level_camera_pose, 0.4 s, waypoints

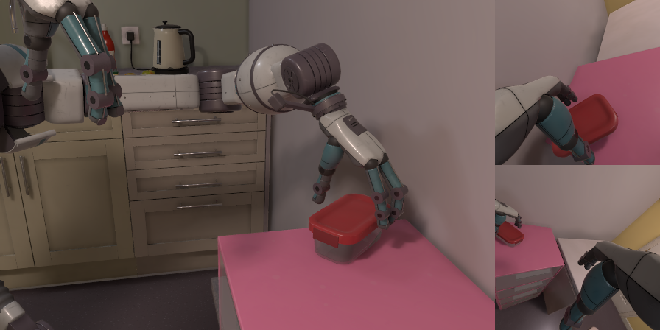R -213 129 544, 0 100 0, 83 0 -56, 119, tips 21 -14 152, 30 130 154, 6 130 155. L 188 373 747, 0 100 0, -75 0 66, 113, tips 22 9 153, 30 -124 155, 6 -125 154. Camera 1334, 0 37 93, 100 -1 0
R447532386500600500583500444119t500500500i500500500m500500500 L547593437500600500425500566113t500500500i500500500m500500500

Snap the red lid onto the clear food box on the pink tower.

L543575440500600500425500566113
